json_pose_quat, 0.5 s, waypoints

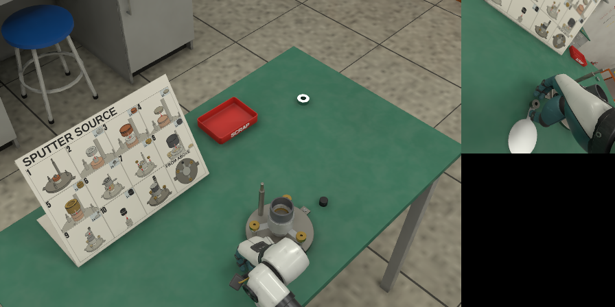R 495 -297 21, 0 0 -100, 97 -25 0, 32, tips 15 23 124, 24 70 125, 6 70 125, -10 40 65, -21 40 59. Base. Camera 38 185 1166, 49 -45 -74, -68 -73 -1
{"arm": {"position": [0.495, -0.297, 0.021], "rotation": [0.001, 0.790, 0.613, -0.001], "gripper": 0.032, "thumb": [0.015, 0.023, 0.124], "index": [0.024, 0.070, 0.125], "middle": [0.006, 0.070, 0.125], "ring": [-0.010, 0.040, 0.065], "little": [-0.021, 0.040, 0.059]}, "base": [0.000, 0.000, 0.000]}

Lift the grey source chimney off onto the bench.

{"arm": {"position": [0.500, -0.311, 0.100], "rotation": [0.000, 0.803, 0.596, 0.000], "gripper": 0.066, "thumb": [0.015, 0.006, 0.124], "index": [0.024, 0.088, 0.125], "middle": [0.006, 0.087, 0.125], "little": [-0.021, 0.039, 0.059]}}
